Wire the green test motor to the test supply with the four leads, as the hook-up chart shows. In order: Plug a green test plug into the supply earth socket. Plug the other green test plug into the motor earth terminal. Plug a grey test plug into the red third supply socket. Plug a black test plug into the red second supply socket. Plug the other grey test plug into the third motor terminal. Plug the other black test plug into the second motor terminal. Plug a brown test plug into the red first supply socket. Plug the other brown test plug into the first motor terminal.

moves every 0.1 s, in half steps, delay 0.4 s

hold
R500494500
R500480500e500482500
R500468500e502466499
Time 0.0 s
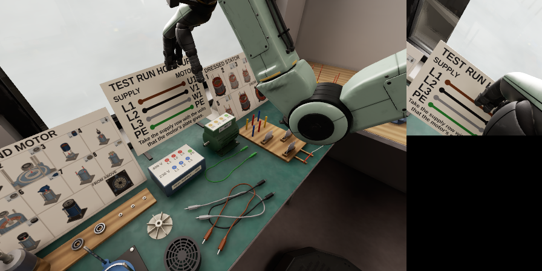C541 R480545378500600500434500575115t519487648i527625649m505626650r484626645e550551325

R500466500e502464499
R502478499e502476499
R500492500
hold
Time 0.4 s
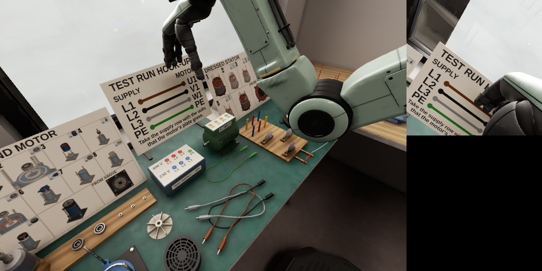C541 R480541378500600500434500575115t519487648i527625649m505626650r484626645e550550325

hold
hold
hold
hold
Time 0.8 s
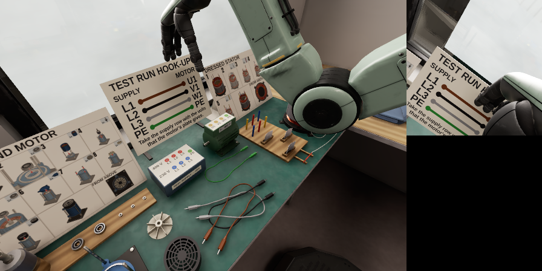C541 R480538378500600500434500575115t519487648i527625649m505626650r484626645e551544325

Ri498500500m500485500r500494501
Ri495500500m500453488r500468498
Ri494500499m502434460r501430472
Ri495500499m503448444r503433442
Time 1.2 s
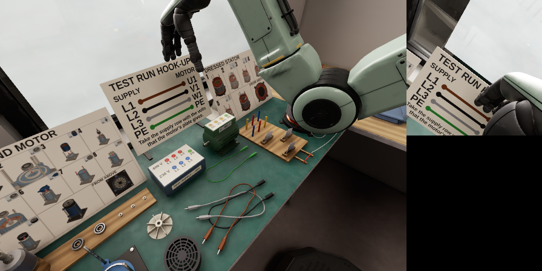C541 R480538378500600500434500575115t519487648i527625649m505626650r484626645e550544325

Rm503476455r507464443
Rr503492466
Rm500499494r499500489
Rr499499495
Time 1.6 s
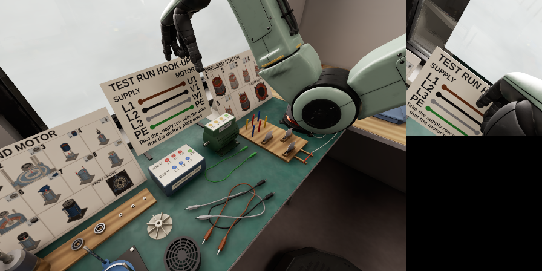C541 R480538378500600500434500575094t519487648i523625649m505576635r480586641e550544325

hold
hold
hold
hold
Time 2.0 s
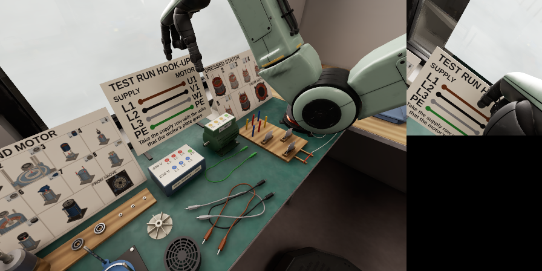C541 R480538378500600500434500575083t520487648i520625648m508552590r487549583e550544325

R510528498502490488500t500501501i499494502
R522558495502478478500t500504501i499489502
R526566496503474475500t500508501i500486501
R527562497503474475500t500510501i500488500
R527558497501474476500t500510501i500490500
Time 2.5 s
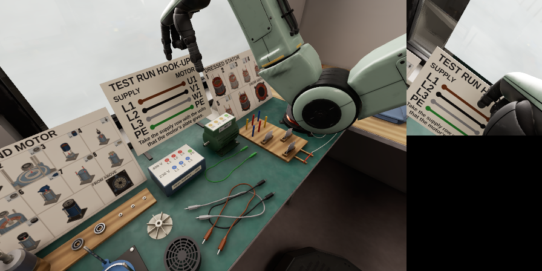C541 R480538378501600501433500575083t519487647i520625648m508553590r486548580e550544325

R528558495501472476500t500507500i500490497
R528556495499472477500t500505499i500489491
R526556496499472477500t500503498i501490486
R527552497499472477500t500506499i502491484
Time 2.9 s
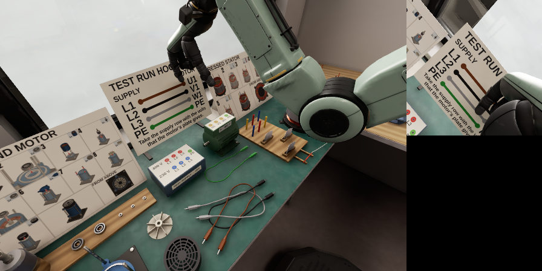C541 R486551377518598504423511562068t520494648i520609650m508553590r486548580e554548323

R527550497497472477500t500508499i502492489
R529550497496472480500t500509495i502491495
R527548497496472480500t500510488i501490499
R526546496496470480500t501511482i501489500
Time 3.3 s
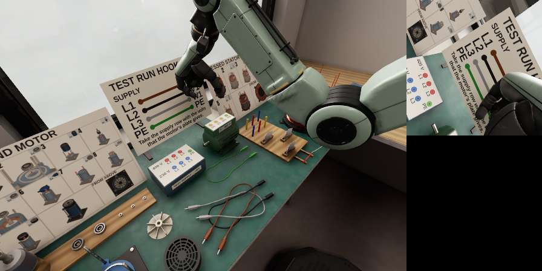C541 R493564376534593510414527544052t520503649i520594641m508553590r486548580e557551321

R526544496496470480500t502511485i501495500
R525544498494470481500t502510492i501496500
R523542499493470483500t501510497
R523540497493470483500
